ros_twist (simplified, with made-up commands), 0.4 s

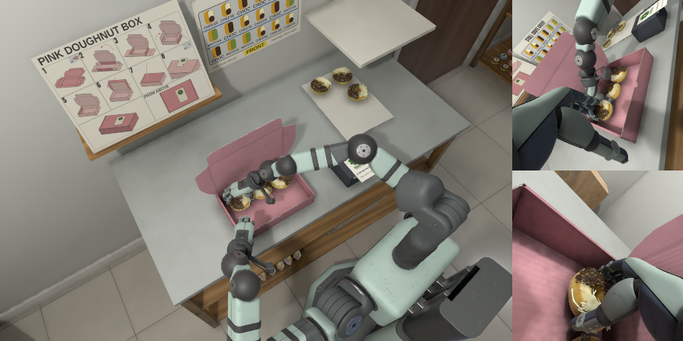R 562 175 830, 6 8 -100, 56 82 10, 72, tips 11 -3 104, 18 82 105, 3 82 105, -10 81 102. L 391 257 963, 13 -13 -98, -70 69 -18, 79, tips 13 7 104, 18 -84 106, 3 -85 106, -11 -86 102. Base. Camera 57 428 1987, 42 -28 -86, -65 -76 -7

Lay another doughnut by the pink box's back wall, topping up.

right_twist: {linear: {x: 0.019, y: -0.004, z: -0.025}, angular: {x: 0.00, y: 0.00, z: 0.00}}
right_gripper: {position: 0.070}
right_thumb: {thumb_x: 0.000, thumb_y: 0.000, thumb_z: 0.000}
right_index: {index_x: 0.000, index_y: 0.000, index_z: 0.000}
right_middle: {middle_x: 0.000, middle_y: 0.000, middle_z: 0.000}
right_ring: {ring_x: 0.000, ring_y: 0.000, ring_z: 0.000}
left_twist: {linear: {x: 0.000, y: 0.000, z: 0.000}, angular: {x: 0.00, y: 0.00, z: 0.00}}
left_gripper: {position: 0.078}
left_thumb: {thumb_x: 0.000, thumb_y: 0.000, thumb_z: 0.000}
left_index: {index_x: 0.000, index_y: 0.000, index_z: 0.000}
left_middle: {middle_x: 0.000, middle_y: 0.000, middle_z: 0.000}
left_ring: {ring_x: 0.000, ring_y: 0.000, ring_z: 0.000}
cmd_vel: {linear: {x: 0.000, y: 0.000}, angular: {z: 0.000}}
